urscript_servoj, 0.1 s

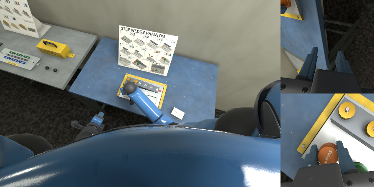R joints -38 3 99 -8 -76 18, 475 48 55, 43 15 -89, 34 -94 0, 40. L joints 0 -52 144 0 -55 -126, 272 215 127, 61 0 -79, -64 59 -49, 40. Torso joints 768. Base. Head -7 66. Camera 89 -7 821, 41 -5 -91, -12 -99 0
servoj([-0.6556, 0.0575, 1.7269, -0.1482, -1.3304, 0.3116]) # right
rq_move(148) # right
servoj([-0.0007, -0.9076, 2.5139, 0.0015, -0.9515, -2.2049]) # left
rq_move(147) # left
set_torso([0.768])
set_base([0.000, 0.000, 0.0000])
set_head([-0.1190, 1.1496])

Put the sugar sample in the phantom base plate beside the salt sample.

rq_move(116) # right
set_head([-0.1211, 1.1489])
